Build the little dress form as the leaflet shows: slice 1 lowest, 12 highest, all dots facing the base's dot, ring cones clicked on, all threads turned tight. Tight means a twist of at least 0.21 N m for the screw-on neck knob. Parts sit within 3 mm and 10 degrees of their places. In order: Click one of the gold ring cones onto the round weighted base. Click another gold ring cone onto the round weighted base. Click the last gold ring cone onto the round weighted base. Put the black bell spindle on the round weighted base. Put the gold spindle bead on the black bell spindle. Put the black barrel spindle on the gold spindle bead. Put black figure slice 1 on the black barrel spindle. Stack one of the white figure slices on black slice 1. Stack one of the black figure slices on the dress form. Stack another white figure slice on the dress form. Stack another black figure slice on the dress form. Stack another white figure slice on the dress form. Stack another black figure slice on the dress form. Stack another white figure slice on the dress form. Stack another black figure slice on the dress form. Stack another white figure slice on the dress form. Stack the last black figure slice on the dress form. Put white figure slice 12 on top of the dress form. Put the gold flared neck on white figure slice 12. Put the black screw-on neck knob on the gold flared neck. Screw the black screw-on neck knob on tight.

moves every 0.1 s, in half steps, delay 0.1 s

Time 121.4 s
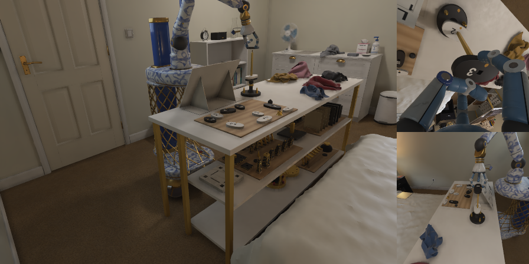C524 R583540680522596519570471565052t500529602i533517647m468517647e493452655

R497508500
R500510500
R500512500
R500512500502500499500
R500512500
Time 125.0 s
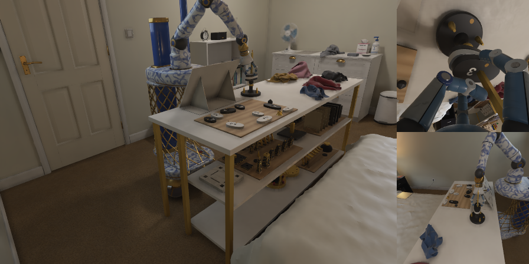C524 R582585680524595521570468564059t500529602i538519647m463520647e513467648

Ri513509499m487508499
Ri513509499m487508499
Ri510507499m489507499
Ri508505499m492505499
hold
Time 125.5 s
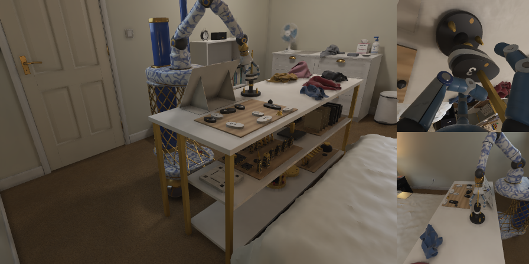C524 R582585680524595521570468564090t500528602i557532647m444532647e513467648

Ri503502500m497502500
Rt500499498
hold
R500496500
R506480498t500499498
R508456491t500499497
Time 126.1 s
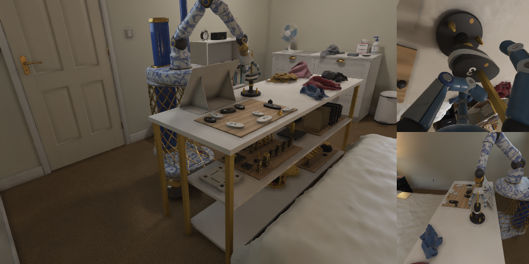C524 R582585680524595521570468564098t500528601i562535647m438535647e513467648

R506430468
R500414440500508500500t500500499
R488420410501528502500
R476438391501548502500
R471462380500564500500t500500502
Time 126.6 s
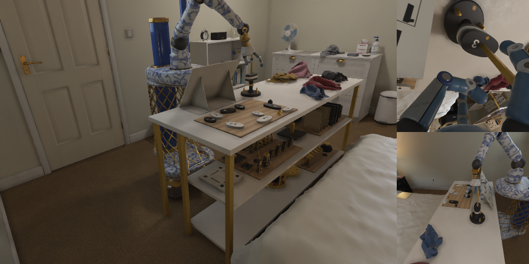C524 R583568669525595519575468558097t500527598i562535647m438535647e501460646

R469484378500574500500t500501502
R471500380500578500500t500500501
R473510383499580498500t500499498
R474520385499582498500
R474526387499584498500t500499498
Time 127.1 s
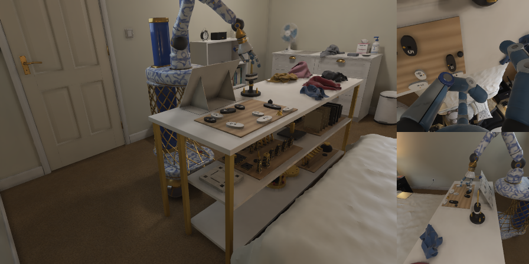C524 R576564637532595500595468501097t500527599i562535647m438535647e493454650

R472530389499584498500t500500499
R470532390497584500500t500500499
R470534390497584500500
R469538391496582501500
R466540391496580501500t500500501
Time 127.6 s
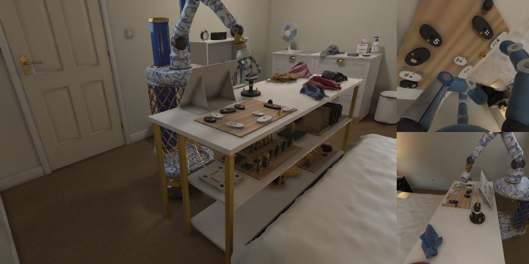C524 R568572607525594478569467436097t500526597i562535647m438535647e501457652

R465542389496580501500
R462546389496578501500e556558471
R460548390496576501500t500501502e551566462
R458552387496572501500e547576455
R457554385496570501500
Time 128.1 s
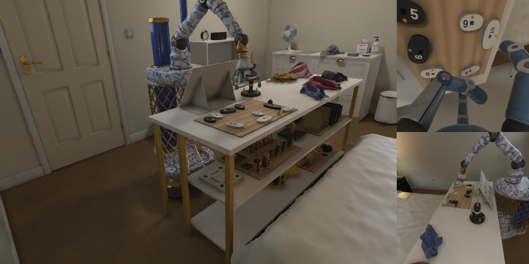C524 R558583578503594466512466407097t500527598i562535647m438535647e515470645

R455562386496566501500t500499498
R455568389496562501500
R458576399497552500500t500499498
R464580415497540500500t500500499
R477574445497524500500
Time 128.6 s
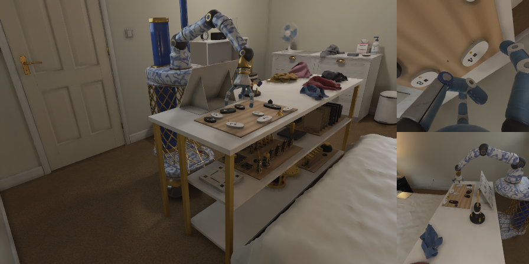C524 R547598550483593468460464416097t500526597i562535647m438535647e522497629

R488560474497512500500
R497534492
Rt500500501
hold
R500500500t500500502
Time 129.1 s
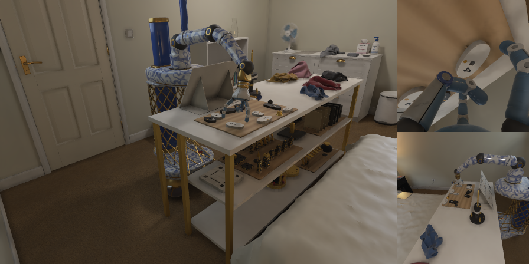C524 R544611542480593469450463422097t500527597i562535647m438535647e521513623

R500502500t500501502
R500516500
R500530500
R500538500t500499498
R500536500
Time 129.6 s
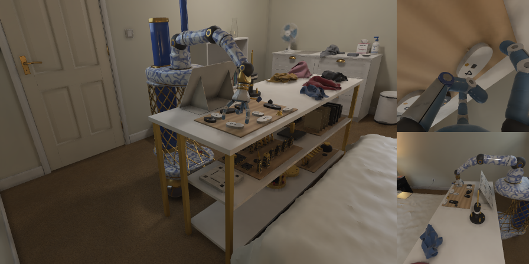C524 R544614542480593469450463422097t500527599i562535647m438535647e521515623

R500522500t500499498
Rt500499499
hold
hold
Ri494497500m505497500
Rt500501501i492496501m508496501
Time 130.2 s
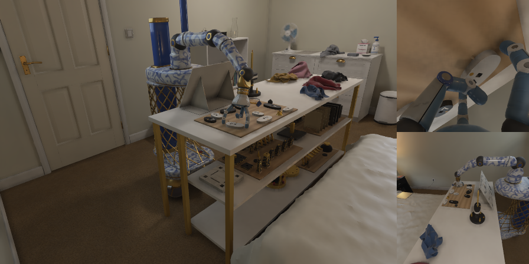C524 R544619542480593469450463422096t500526597i562535647m438535647e521519622

Ri492496501m508496501
Rt500501501i493496500m507496500
Rt500501501i495497499m505497499
Rt500501502i495497499m505497499
Ri493498499m506498499
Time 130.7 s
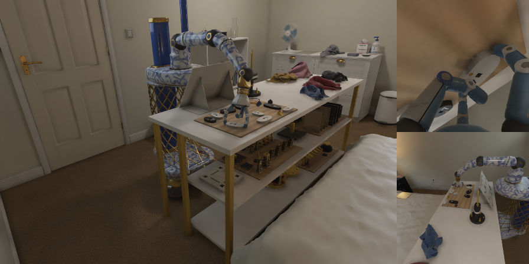C524 R544619542480593469450463422084t500527598i553530647m447530647e521519622

Rt500501503i490497500m509497500
Ri488497500m512497500
Rt500500503i485497500m515497500
Ri484497500m517498500
Ri483498500m517499500
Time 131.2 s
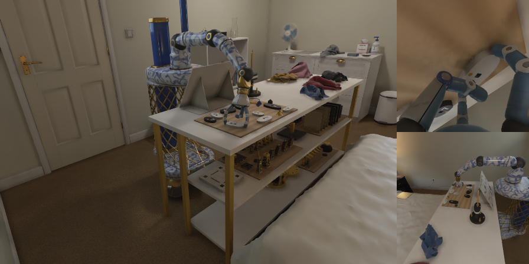C524 R544619542480593469450463422083t500528602i552529646m447529646e521519622

R500496500
R501480502
R502460509
R509440533
R518426561
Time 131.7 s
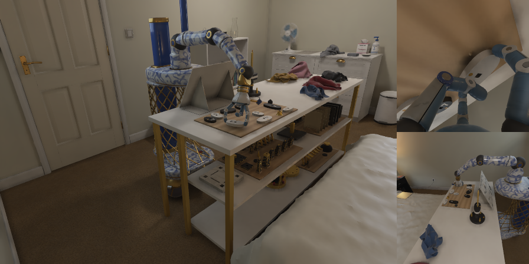C524 R544615543480593469450463422082t500528603i552529646m448530646e522515623

R526420585
R528420599501500502500
R530424605
R531426609
R532428611
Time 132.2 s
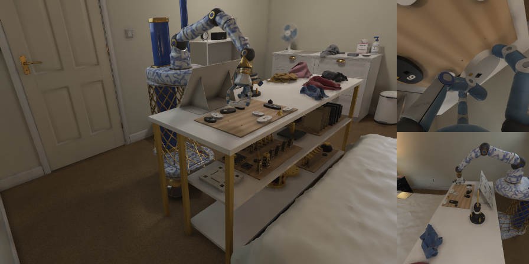C524 R550595564481593468450463422082t500528603i552529646m448530646e527490639

R531428612
R531430612501500502500
R530432610501496502500
R531434612502488503500
R529434613502478503500
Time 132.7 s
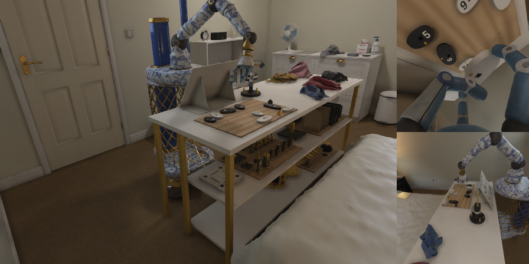C524 R558577592481593468451463421082t500528603i552529646m448530646e526471661

R529436616501466502500
R529438616501458502500
R529440616501452502500
R530442617501448502500
R528444619501446502500
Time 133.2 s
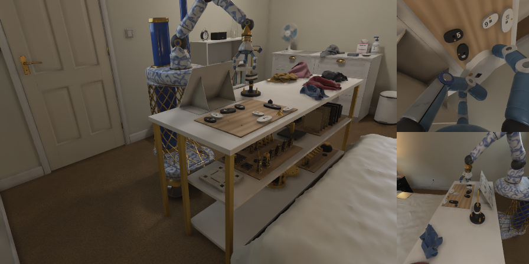C524 R565561621491593464478463410082t500528603i552529646m448530646e514456679

R528446619501444502500
R531448619501442502500
R532450621501444502500
R532454621501446502500
R531456619501450502500
